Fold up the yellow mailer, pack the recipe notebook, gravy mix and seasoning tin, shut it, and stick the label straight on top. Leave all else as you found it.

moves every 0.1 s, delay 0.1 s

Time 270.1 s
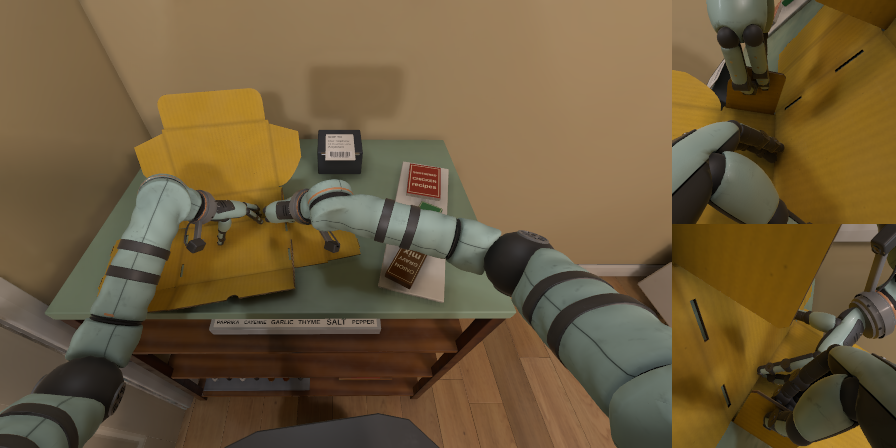C550 R470617362492570571401500489000t512533604i517542605m504544605e564584309 L444628357493599513425503434080t512509604i518411604m503411605e418605269

R497492514497500500500
R497494514497500500500 Lt507498501
R497496514497500499500
R498497509
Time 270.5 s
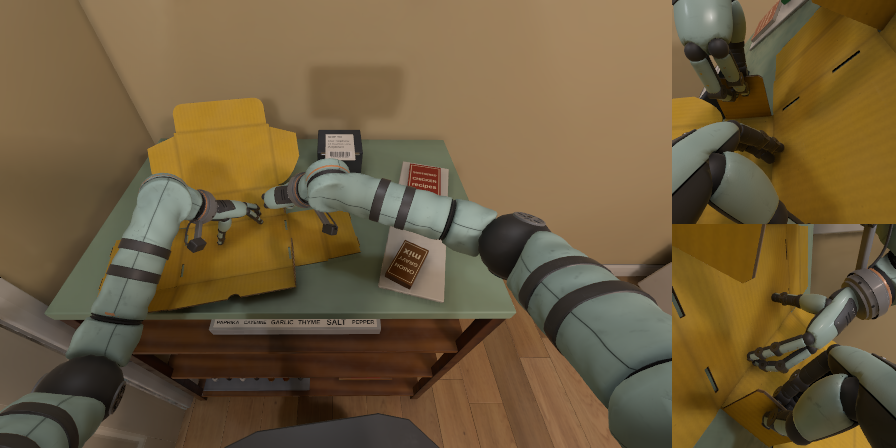C550 R468614368492573567401500488000t513533604i517542605m504544605e561578312 L444628357492599512425502434080t512509604i518410604m501410605e418605270

Ri500489494 Lt508499501
Lm496496500
Lm497496500
Ri494487493m500493496 Lt508500500i499501500
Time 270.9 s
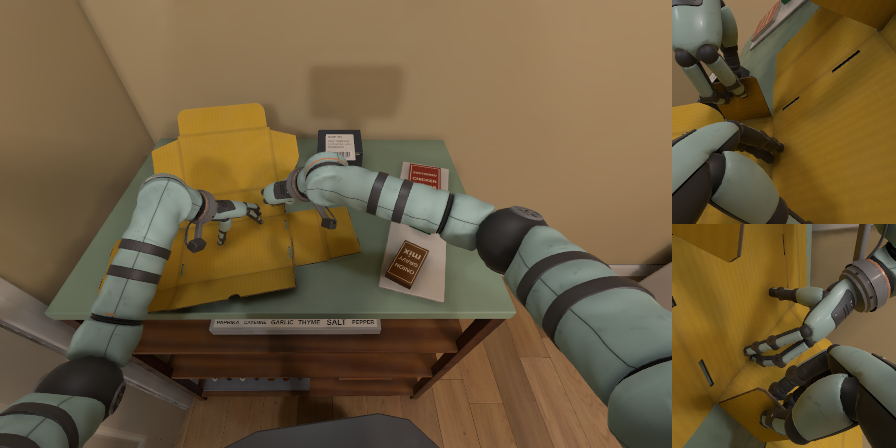C550 R468614369492574567401500488000t515532604i523541604m504544605e559576313 L444628357492599512425502434080t512509604i518410604m501410605e418605270

Rt503516493m500495497 Lm498496500
Rt501506498i498497498m500498499 Lt509500500
Rt501499500i504500500m501500500 Lm499496500
Rt501499500i504501500m500501500 Lt509500500i501500500m499496500
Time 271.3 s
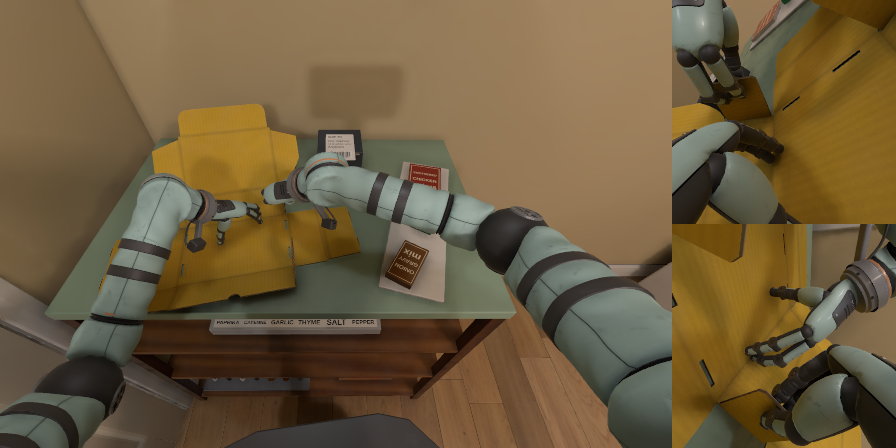C550 R468614369492574567401500488000t514531604i520542604m503544605e559577312 L444628357492599512425502434080t512510603i517411604m501410605e418605269

Rt501499500i503502500m500502500 Lm500496500
Rt501498500i502502500m500503500
Rt500495500i502507500m500507500 Lt509501500
Rt499490500i499513501m500512500 Lm500497500
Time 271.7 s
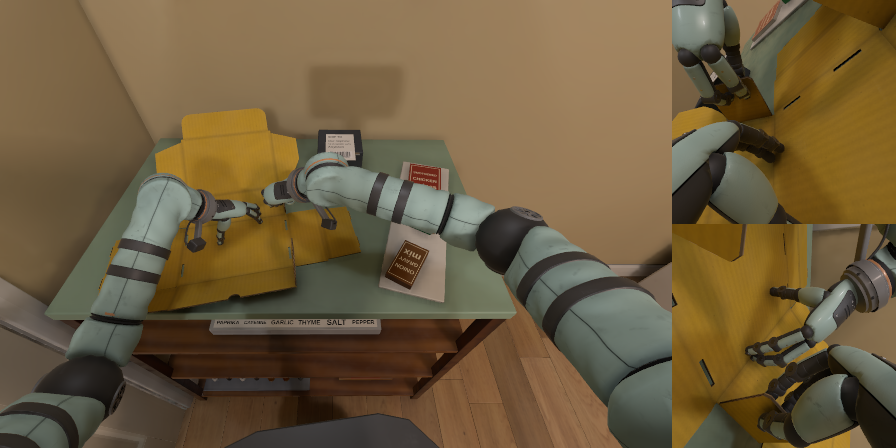C550 R468614369492574567401500488004t515529605i524544604m504547605e559577312 L444628357492599512425502433080t513510603i518411604m502410605e418605269

Rt498486500i498517501m500515500
Rt498483500i496519501m500516500 Lt508501499
Rt499482500i496519500m500518500 Lm501497499
Rt499481500i497519500m500519500
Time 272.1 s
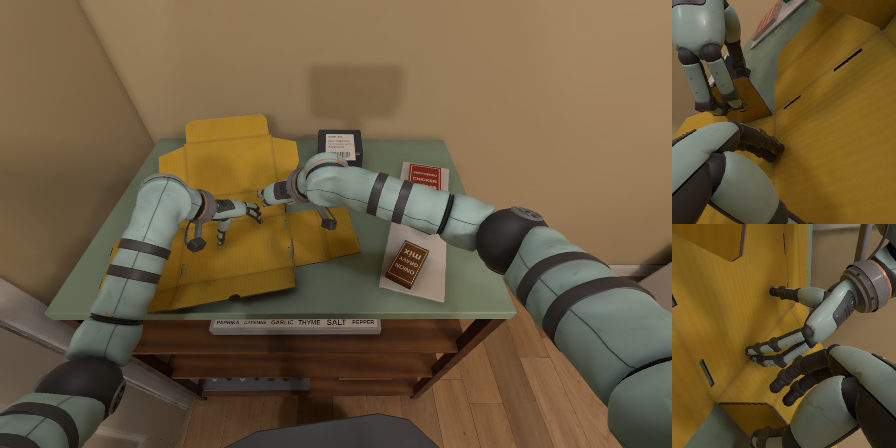C550 R468614369492574567401500488039t513513605i522565606m504564605e559577312 L444628357492599512426502433080t513510603i518411604m502409605e418605269

Rt500482499i497519500m500519500 Lt509501500m501498500
Rt500485498i498515499m500516500 Lt507500500
Lt508500500i499500500
Rt500496499 L499508498499499500500t509500499
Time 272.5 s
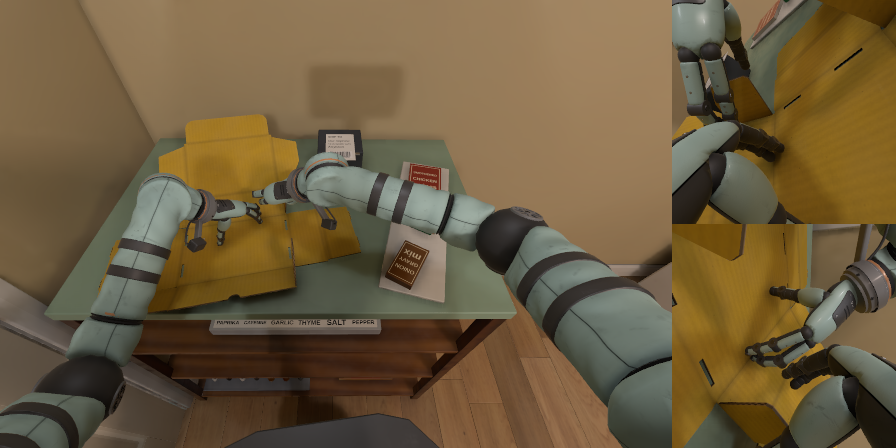C550 R468614369492574567401500488081t513492604i518587605m504587606e559577312 L444628357492599512426502433080t514510603i518411604m503409605e418605269

Lt508500500
Lm501499501
Ri500501500 Lt506499500
Lt507499500
Lt506499500
Lt505498500m501500501
Lt504498500
Lt502497500m502500501
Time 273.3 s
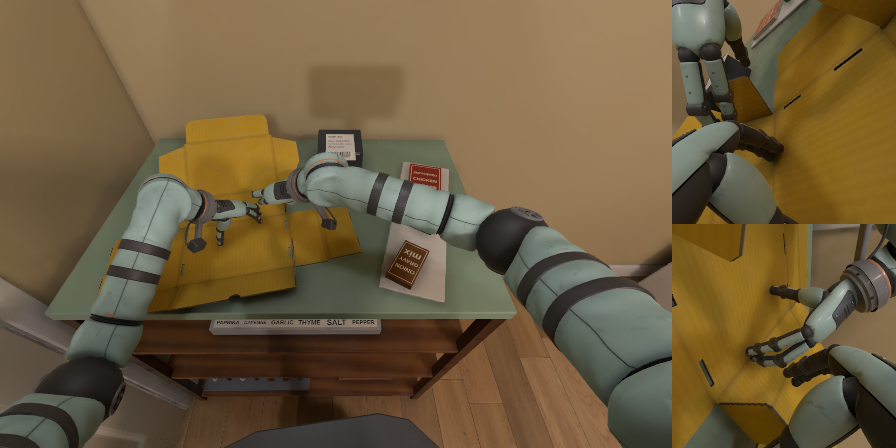C550 R468614369492574567401500488081t513489603i518588605m504589605e559577312 L444628357492599512426502433080t514511603i517411604m503409605e418605269

L499507499m502501501
L499503499t499496500
R500498500 L498497498t502497501
R500494500 L493486495498497501500t500497501m502502501
R501487499 L485475491498493501500t503498500
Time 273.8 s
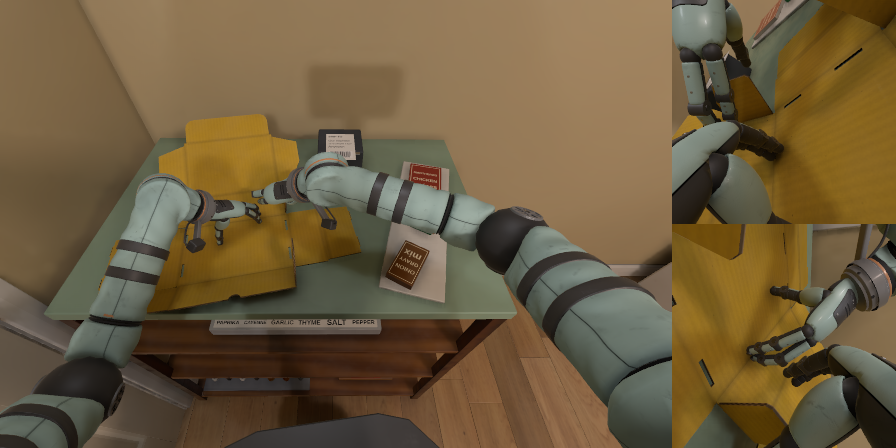C550 R468614369493574567401500488081t513489603i518588605m504589605e560576312 L444628356492599512426502432080t514508602i517411604m504408605e418605268

R501476497 L475471485497489500500t500502501m499501500
R500469497499501501500 L466471480496486500500t499504500e483496494
R498475495496504501500 L462473480495484500500m499500499
R496485493493508501500 L462476482495483500500
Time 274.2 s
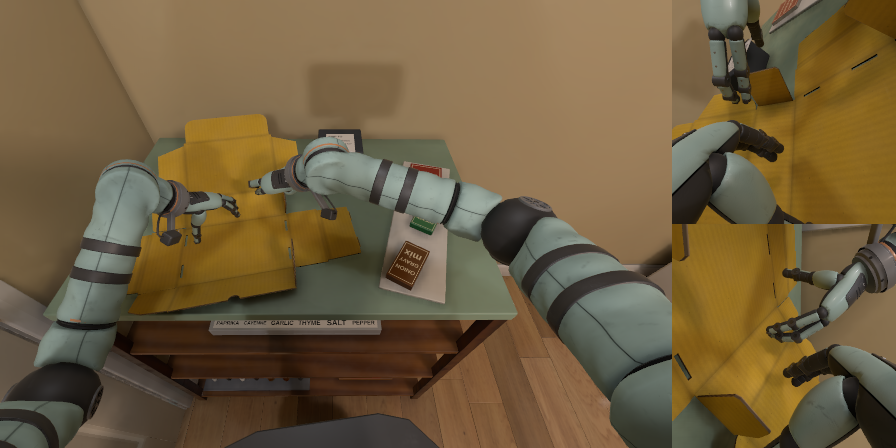C550 R468605368492574566401500489081t513489603i518588605m504589605e561572313 L433617350490599506438499422080t515509604i517411604m504410606e411604266

R495494491490510502500 L464482489495481498500t499501500
R494499490488511503500 L466488497496479497500
R495501490488512503500 L468492502497479497500
R495501489488512503500 L469494504497479496500e496495503
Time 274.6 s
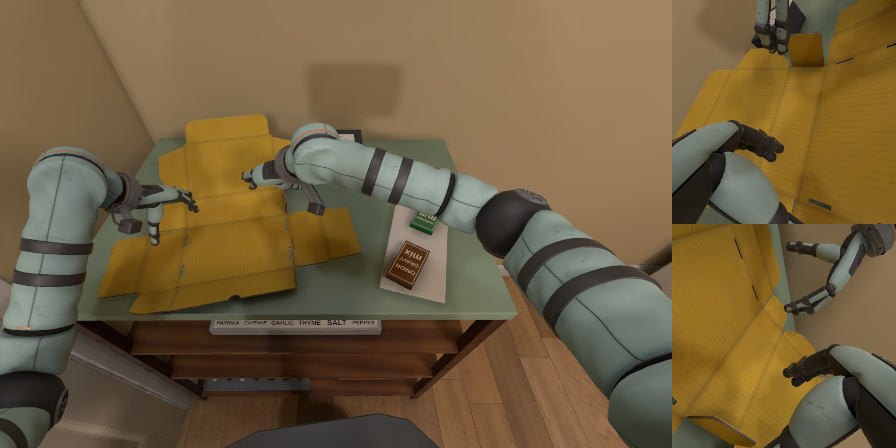C550 R466602365499583556400496503081t513489603i518588605m504589605e558570314 L417609345493600497462495407080t513511603i517411604m504410605e403601263

R495501489488512503500 L469495504498478496500
R495501489488512503500 L469496505498478496500
R495501489488512503500 L470497505498478496500
R495502489487512503500 L471500505498479495500
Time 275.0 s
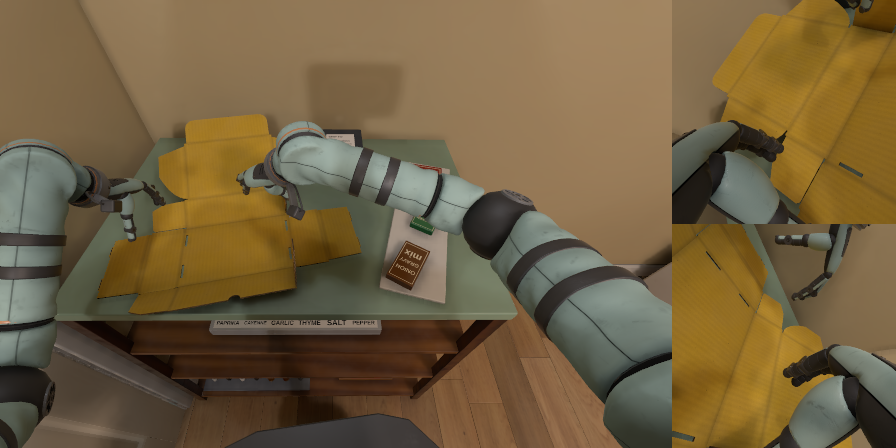C550 R464603360504592539403495523081t513489603i518588605m504589605e553571314 L403608347502600492494493400080t513511603i517411604m504410605e401599264

R495502489488512503500 L475511505499483493500
R495502490489512503500 L481524504500488491500
R492508491490509502500 L489532503501493491500
R490516492493506502500 L494533502502496493500
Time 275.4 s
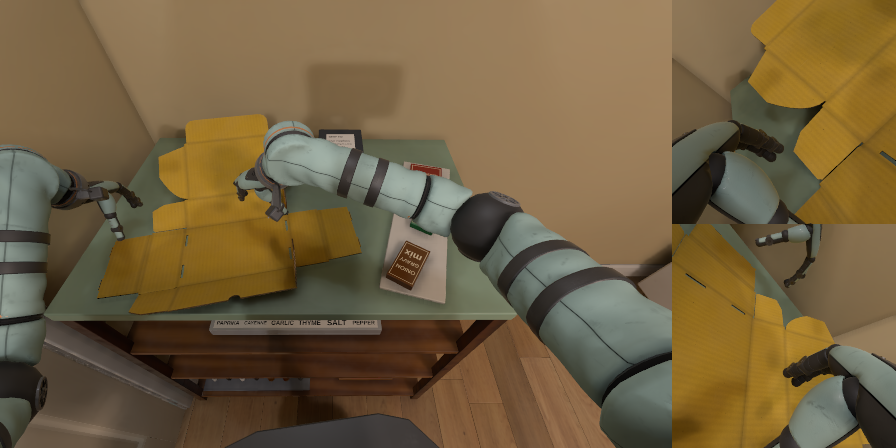C550 R461605355506598520409497541081t513489603i518588605m504589605e549571313 L392613349516598492519489402080t513511603i517411604m504410605e400598264

R486526493497504501500 L498525501
R484532495 L501514500
R484534495500500500500
R486531495 L501500498500500500500
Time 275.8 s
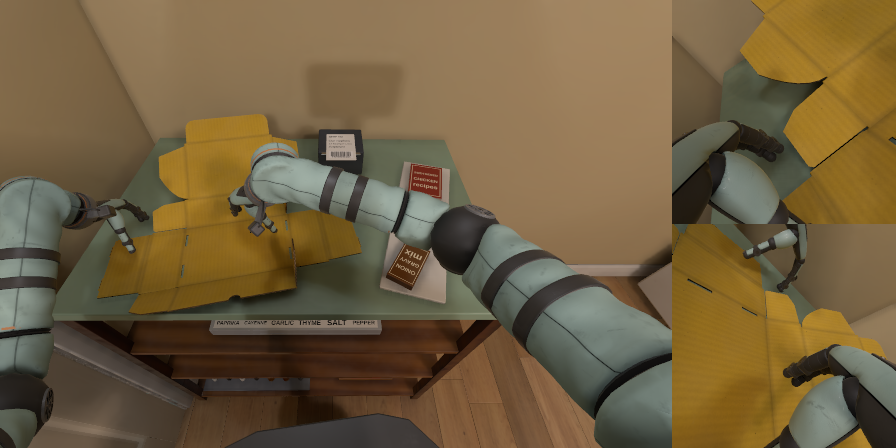C550 R454618352506599513412499547081t513489603i518588605m504589605e540577309 L391625350522597494522489403080t513511603i517411604m504410605e401601261

R491525497
R497517498 L501498499
R500511498
R502509499
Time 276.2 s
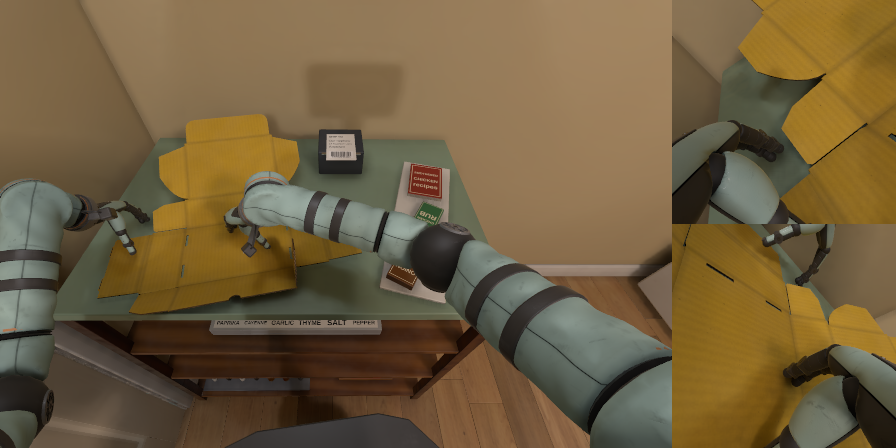C550 R450628351505599513412499547081t513489603i518588605m503589605e537580307 L391625350523597494522489403080t513511603i517411604m504410605e401601261

hold
R502508500
hold
Rt502501501m502501501
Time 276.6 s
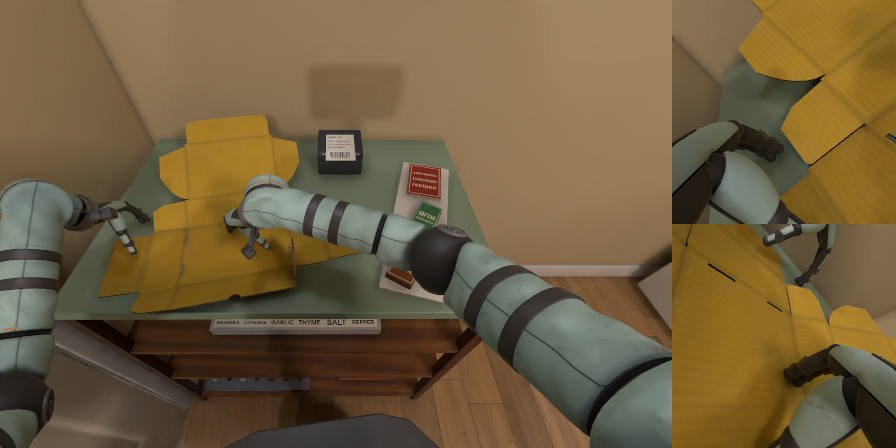C550 R450628352505599514412498547081t511489603i517588605m502589605e536580307 L391625351522597495522489403080t513511603i517411604m504410605e401601263

Ri501502499
Rt503502501m503501501
L501499501
Ri501503499m503501501 L501499502
Rt503502501
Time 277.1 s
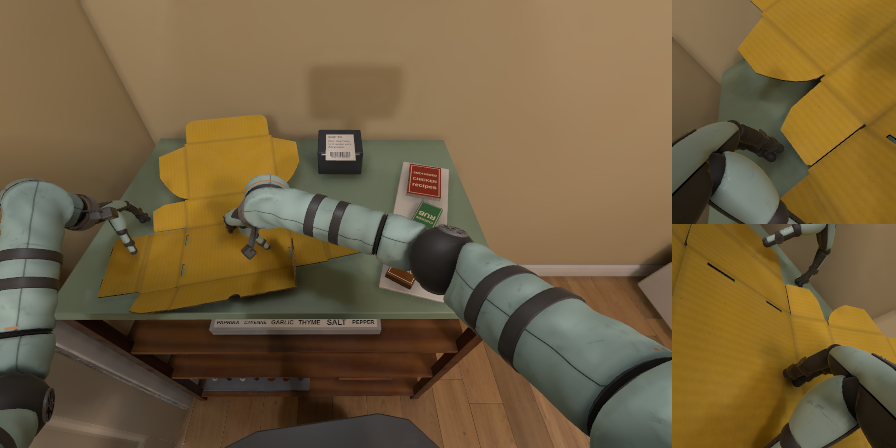C550 R450628352504599514412497547081t512489603i518588605m503589605e536580307 L391625351522597494522489403080t513511603i517411604m504410605e401601263

Ri500504499m503502501
hold
Rt503503501
Ri500499500 L500499500501500496500
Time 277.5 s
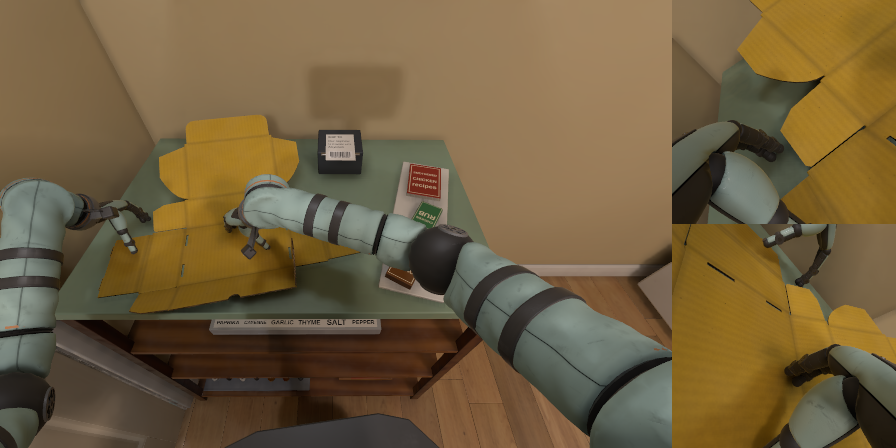C550 R450628352504599514412497547081t512489603i518591603m503589605e536580307 L391625351522597494522489403080t513511603i517411604m504410605e401601263

Ri500498501m503502501 L500500500502498489500
L501501501503497484500
Rt504503501 L503502502504498484500
Rm503502501 L504502502504499486500
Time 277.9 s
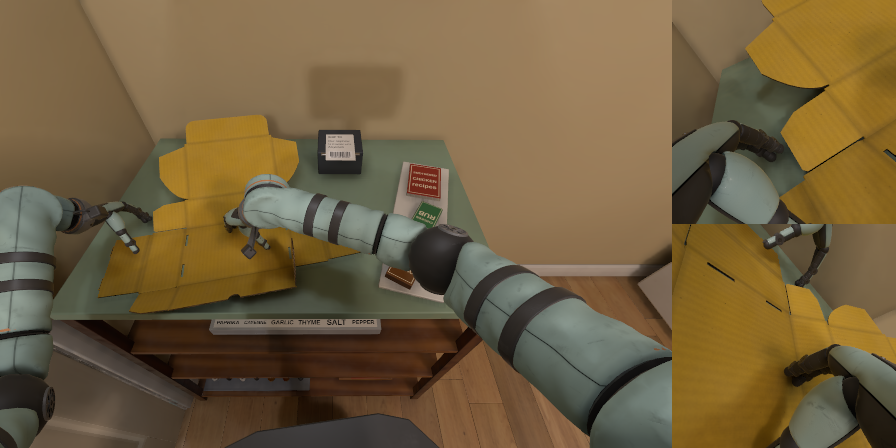C550 R450628352505599514412497547081t512489603i518590604m503589605e536580307 L392626352542591500522490403080t513511603i517411604m504410605e401601262

Rt504504501 L505500500503499490500
L505497499503499495500
L505494498503500498500i501500500
L506491497502500500500e504505497
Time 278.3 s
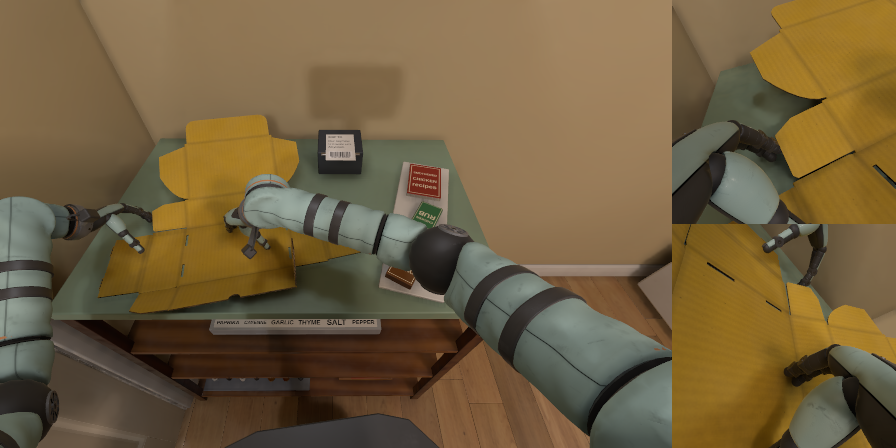C550 R450628352504599514412497547081t513488603i518590604m503589605e536580307 L394625352550586504523492403080t513511603i516411604m504410605e402603261

Rt504505502 L508488496502500502500
L511486495501501504500i503501500
L513485496500503505500
Rt504505501 L515484497499504507500i504501501
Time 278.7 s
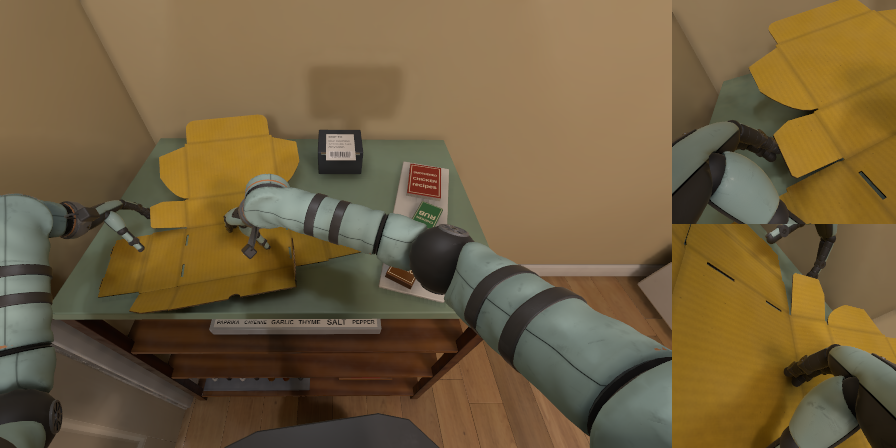C550 R450628352504599514412497547081t513489603i518590604m503589605e536580307 L397620350547588506523495403080t513511603i517411604m504410605e403605259

Rt504505501 L517485497499506509500
L517488498501508510500i502502500
Rt504506502 L517491500502510511500i501503500
Rt504506502 L517493502502513510500i500503500
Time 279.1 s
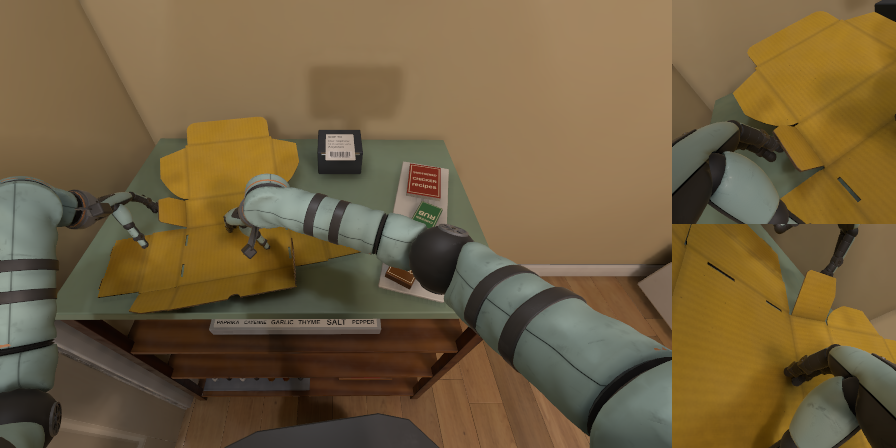C550 R450628352505599514412497547081t513489603i518590604m504590605e536580307 L404614348534594503514498401080t513511603i519412604m504410605e402605259

Rt504507501 L517494504501515508500i500503501
L516498507500517507500i500504502
L515503509500520506500i500505502e505493515
Rt504505501 L513507511501520506500i500506501
